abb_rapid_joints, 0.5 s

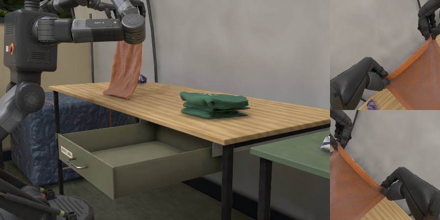R joints 94 34 -49 116 52 -92 50, 513 -83 1165, 41 13 -90, 86 27 43, 0, tips 15 39 125, 21 52 126, 5 53 126, -13 47 122, -28 48 110. L joints 133 51 -97 117 70 -61 61, 513 130 1165, 41 -13 -90, -87 27 -43, 0, tips 16 -36 125, 21 -50 126, 4 -50 126, -13 -47 122, -27 -49 109. Torso joints 234. Base. Camera -423 -1745 1062, 54 82 -18, 83 -55 0
T_ROB_R: MoveAbsJ [94.0,33.5,-49.3,116.1,51.9,-92.1,50.0], vmax, fine, tool0;
T_ROB_R: g_MoveTo 0.0;
T_ROB_R: Set_thumb [15.0,38.7,124.8];
T_ROB_R: Set_index [21.4,52.2,126.2];
T_ROB_R: Set_middle [5.1,53.0,126.2];
T_ROB_R: Set_ring [-12.8,46.9,121.9];
T_ROB_R: Set_little [-27.9,48.5,109.6];
T_ROB_L: MoveAbsJ [132.8,51.0,-97.2,117.4,69.7,-60.5,60.7], vmax, fine, tool0;
T_ROB_L: g_MoveTo 0.0;
T_ROB_L: Set_thumb [16.0,-36.0,125.3];
T_ROB_L: Set_index [21.2,-50.2,125.6];
T_ROB_L: Set_middle [4.0,-49.9,126.3];
T_ROB_L: Set_ring [-12.6,-47.3,122.0];
T_ROB_L: Set_little [-27.3,-49.2,109.4];
Set_torso [233.6];
Set_base [0.0,0.0,0.0];

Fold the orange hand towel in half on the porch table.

T_ROB_R: MoveAbsJ [91.2,32.8,-51.2,111.3,49.6,-88.4,47.5], vmax, fine, tool0;
T_ROB_R: Set_thumb [21.1,82.8,97.8];
T_ROB_R: Set_index [18.2,24.5,112.3];
T_ROB_R: Set_middle [5.0,38.4,118.1];
T_ROB_R: Set_ring [-12.8,46.8,121.9];
T_ROB_R: Set_little [-27.8,48.4,109.6];
T_ROB_L: MoveAbsJ [129.6,48.4,-99.9,112.6,68.0,-57.5,59.7], vmax, fine, tool0;
T_ROB_L: Set_thumb [21.3,-82.3,97.9];
T_ROB_L: Set_index [18.0,-23.5,111.7];
T_ROB_L: Set_middle [5.2,-34.5,117.4];
T_ROB_L: Set_ring [-12.6,-48.0,122.0];
T_ROB_L: Set_little [-27.3,-49.1,109.4];
